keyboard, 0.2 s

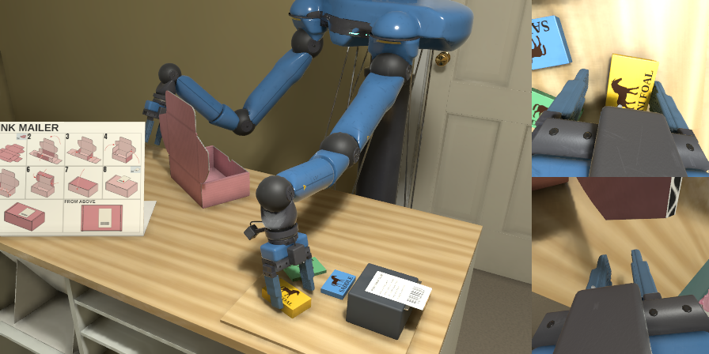R -376 644 1604, -28 90 -33, -83 -40 -39, 30. L 61 707 888, 18 96 -21, -76 0 -65, 82. Base. Camera 737, 0 44 90, 100 0 0

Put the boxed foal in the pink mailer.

L> f5 s1 x1
